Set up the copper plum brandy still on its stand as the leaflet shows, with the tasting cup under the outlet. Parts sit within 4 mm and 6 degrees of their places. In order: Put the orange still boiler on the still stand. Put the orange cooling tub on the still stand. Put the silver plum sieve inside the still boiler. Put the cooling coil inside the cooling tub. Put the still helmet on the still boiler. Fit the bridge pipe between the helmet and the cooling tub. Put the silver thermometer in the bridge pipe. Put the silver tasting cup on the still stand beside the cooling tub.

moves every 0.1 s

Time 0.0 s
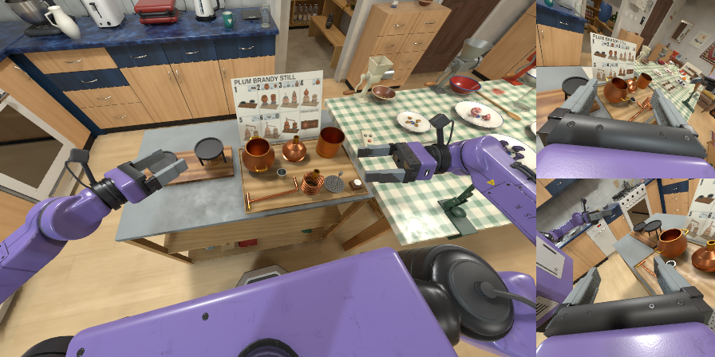C558 R557596316405528512520529594094e627581228 L437595319557519580582476448094e369587200

hold
B500500502
B500500508
B500500518
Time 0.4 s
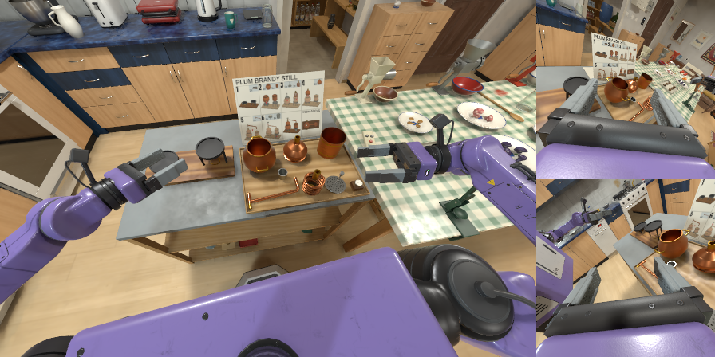C558 R557596316405527512520529594094e627581227 L437595319557519580582476448094e368587201

B500500527
B500500535
R499500500 L499500499 B500500543
R499500500 B500500551
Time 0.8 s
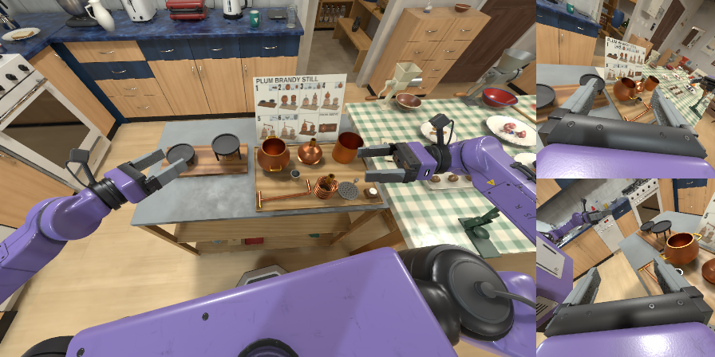C558 R557596317405528512520529594094e627581226 L437595319557519580582476448094e368587202

L499500499 B500500557
B500500563
R499500500 L499500500 B500500569
B500500574
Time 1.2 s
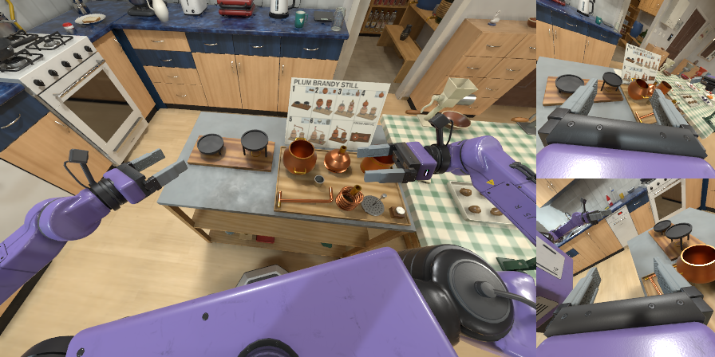C558 R557596317405528511520529594094e627581225 L437595319557519580582476448094e368587203

B500500577
B500500580
B500500583
B500500584
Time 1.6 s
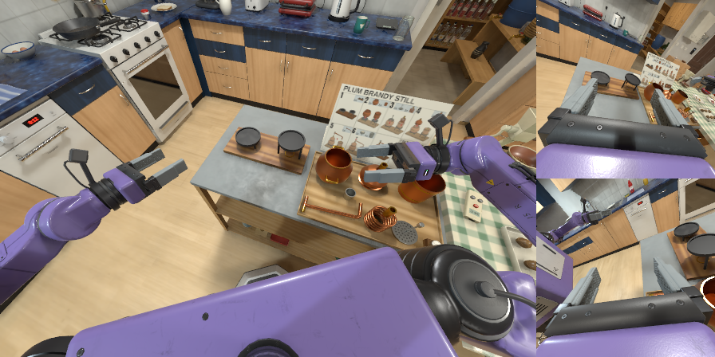C558 R557596317405528511519529594094e627581228 L437595319557519580582476448094e369587200

B500500585
B500500584
B500500582
B500500580
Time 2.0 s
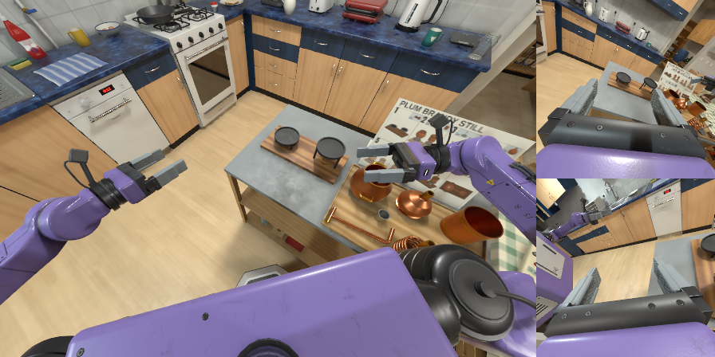C558 R557596317405528511519529594094e627581228 L437595319557519580582476448094e369587200

B500500577
B500500572
B500500566
B500500561
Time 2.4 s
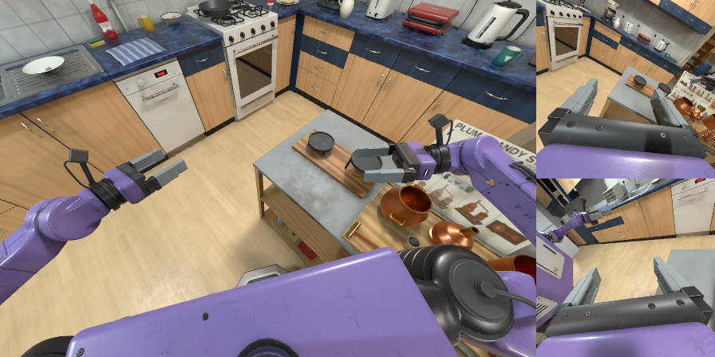C558 R557596317405528511519529594094e627581225 L437595319557519580582476448094e368587203

B500500555
B500500548
B500500540
B500500531
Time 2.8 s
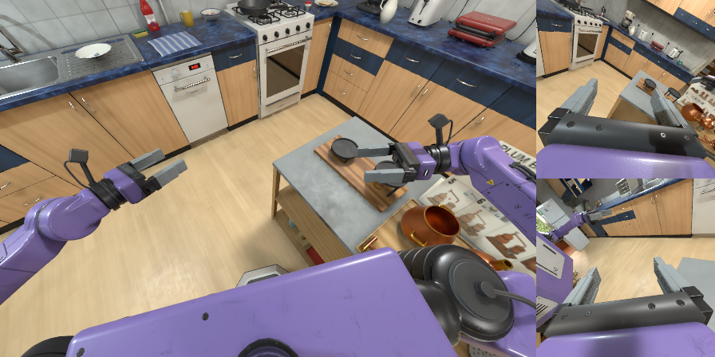C558 R557596317405528511520529594094e627581227 L437595319557519580582476448094e369587201

R501500500 L501500500 B500500523
B500500514
R502500500 L502500501 B501500506
B507500501
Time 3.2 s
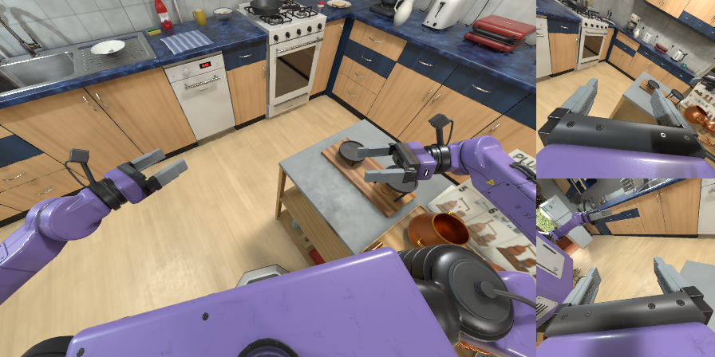C558 R557596317405528511520528594094e627581228 L437595319557519580582476448094e369587200

B518500500
B530500499
B542500499
R498501504 B552500500
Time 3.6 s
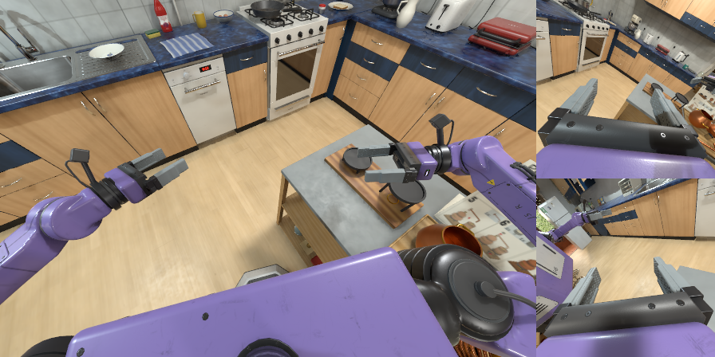C558 R557596317405527512520528594094e627581226 L437595319557519580582476448094e369587198

B560500500
B564500500
B565500500
B564500500
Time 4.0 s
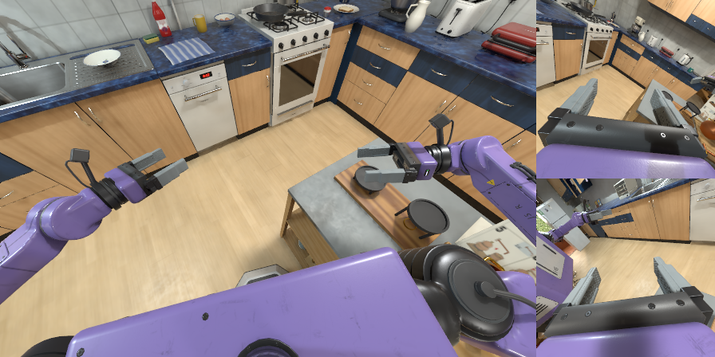C558 R557596316405528512520529594094e628581224 L437595319557519580582476448094e369587197

B560500500
B554500500
L500499498 B545500500
B533500500
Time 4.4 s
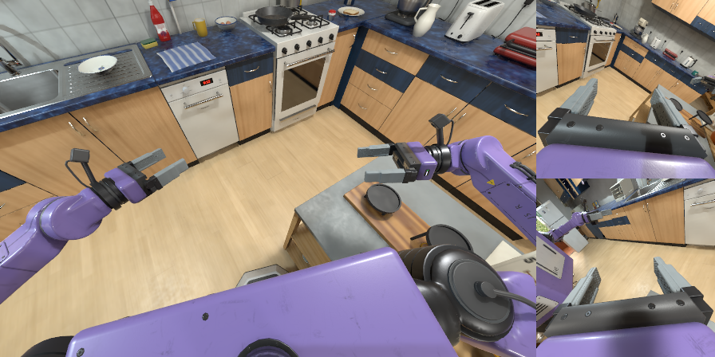C558 R557596316405528511520529594094e628581225 L438595319557519580582476448094e369587197

B520500500
B508500499
B501500495
B499500488
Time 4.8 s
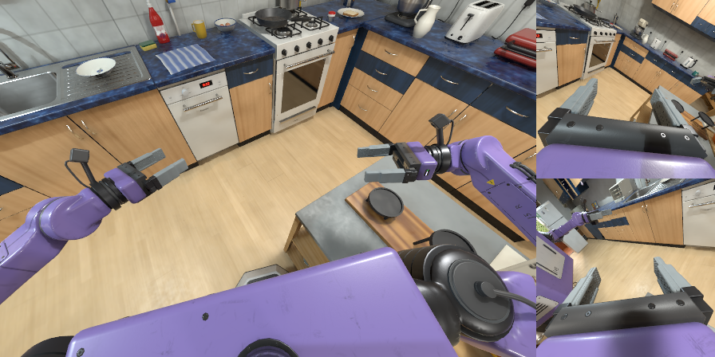C558 R557596316405528511519529594094e627581228 L437595319557519580582476448094e369587200

B500500479
B500500470
R501501501 B500500462
L501500500 B500500455
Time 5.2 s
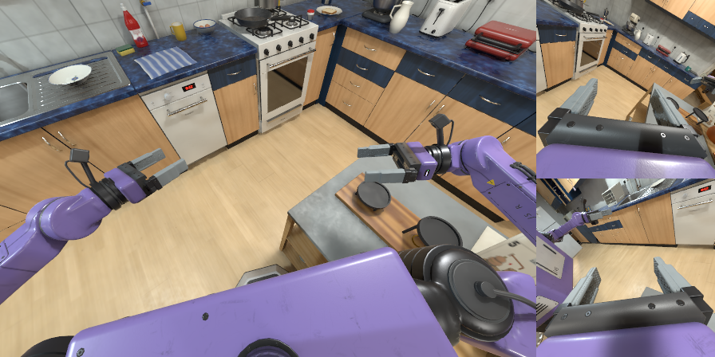C558 R557596316405528511520529594094e627581228 L437595319557519580582476448094e369587200

B500500448
L501500500 B500500441
B500500435
B500500431
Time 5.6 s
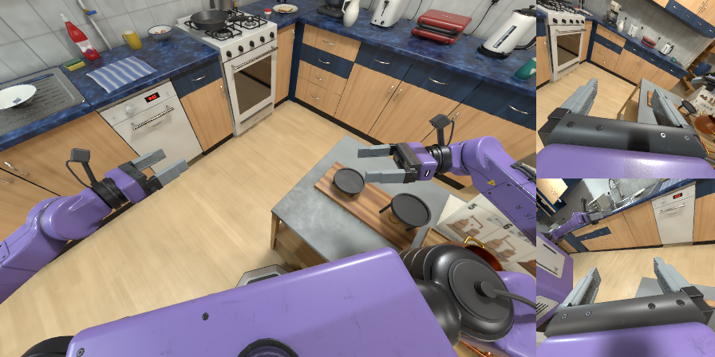C558 R557596316405528512520529594094e627581228 L438595319557519580582476448094e368587200

B500500426
R501499499 L501499500 B500500422
B500500419
B500500417
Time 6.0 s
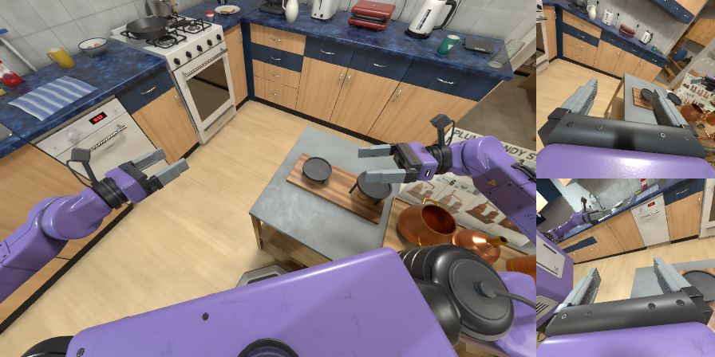C558 R557596316405528512520529594094e626581231 L438595319557519580582476448094e369586197

B500500416
B500500415
B500500416
B500500417
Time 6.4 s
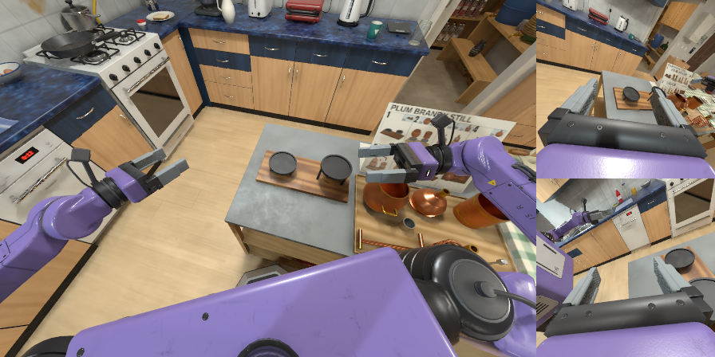C558 R557596316405528512520529594094e626581231 L438595319557519580582476448094e369586197

B500500419
B500500422
B500500426
B500500431
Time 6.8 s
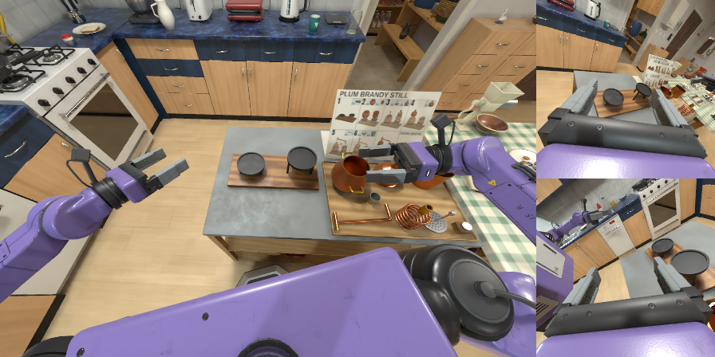C558 R557596316405528512520529594094e626581231 L438595319557519580582476448094e369586197

B500500436
B500500442
R499500500 L499500499 B500500448
B500500455
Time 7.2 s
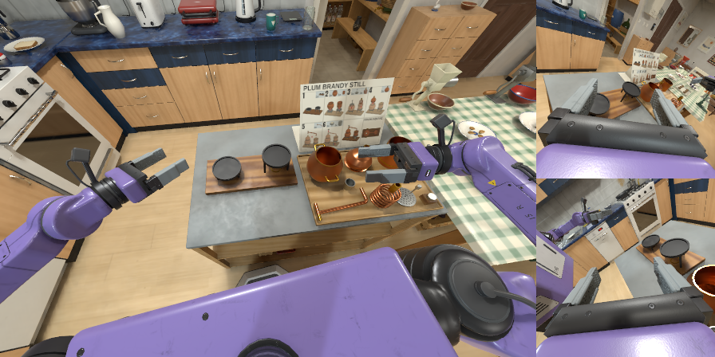C558 R557596316405527512520529594094e626581230 L438595319557519580582476448094e368586198

B500500463
B500500472
L499500500 B500500480
R499500501 B500500488
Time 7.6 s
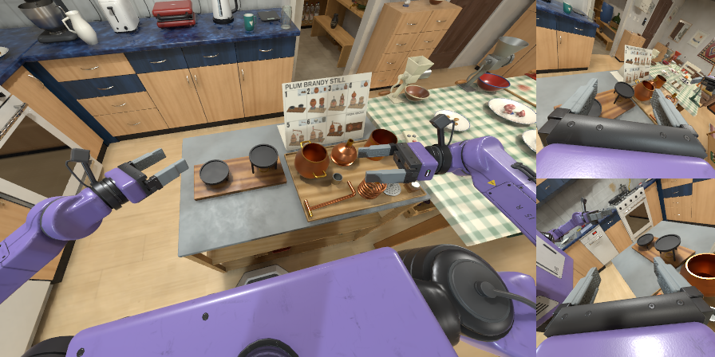C558 R557596316405528512520529594094e627581228 L438595319557519580582476448094e368587200

hold
L499500499
hold
hold
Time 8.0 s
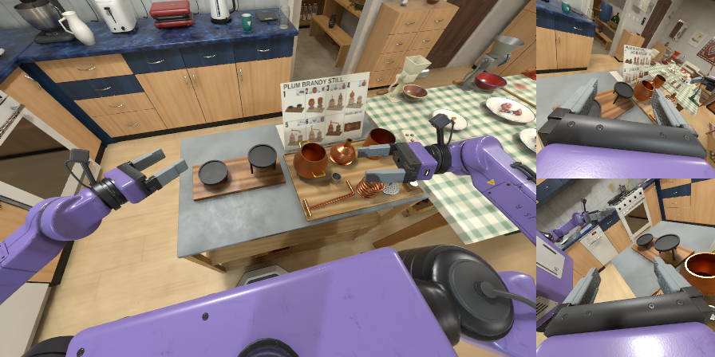C558 R557596317405528511520529594094e627581228 L437595319557519580582476448094e369587200

L500500500
hold
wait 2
R499498502501500501500
R496494506502501503500
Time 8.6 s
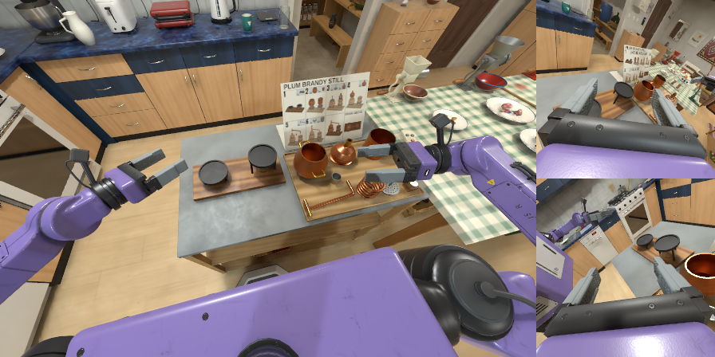C558 R557596317404527512519528594094e627581228 L437595319557519580582476448094e369587200

R493488512505502506500e502501508
R490482519507504509500e503500512
R487476527509506512500e505498514
R486472534511509514500e505498518
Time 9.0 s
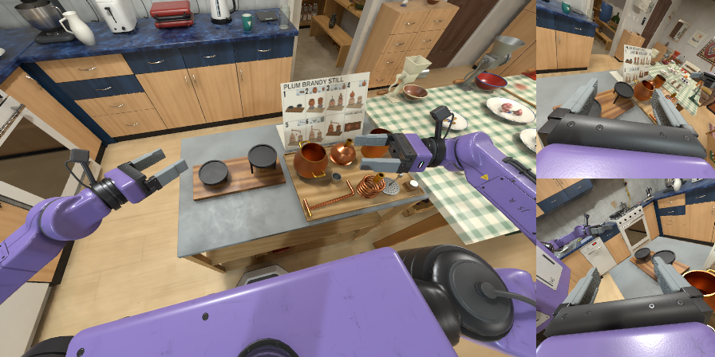C558 R553590324403515518521523595094e628581232 L437595319557519580582476448094e368587200

R485468541512512516500e505499523
R486467548513515516500e505499527
R488468554512518515500e505498530
R490473560510522513500e504500532
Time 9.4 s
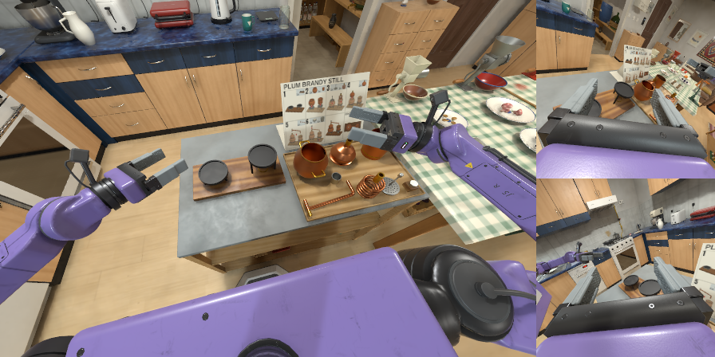C558 R548579340406495534533514593094e629581241 L437595319557519580582476448094e368587200

R492481565507525510500e503500535
R493492567503527505500e501497539
R493505567499528500500e499497541
R491520564494527493500e497496542
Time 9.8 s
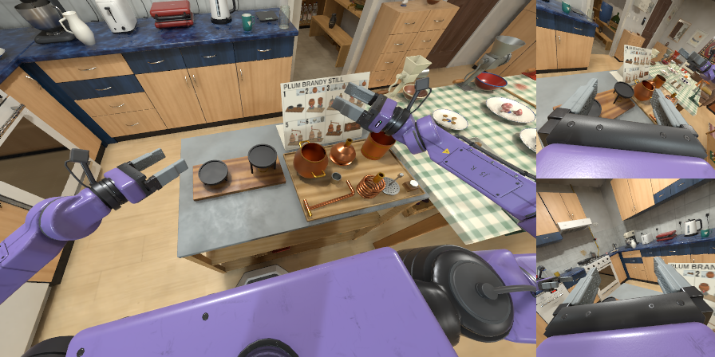C558 R545576362421488560558513580094e630580254 L437595319557519580582476448094e369587200

R489535558490525487500e495497543
R486549548485522480500e492496543
R483561535481517475500
R483568521477512471500
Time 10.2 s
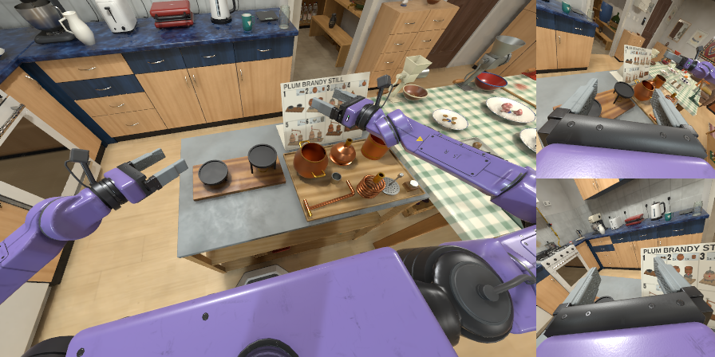C558 R540592378437515577578509562094e628579268 L437595319557519580582476448094e369587200

R487569507475507470500
R494564496473505471500
R504556487472505475500
R512546482473506479500
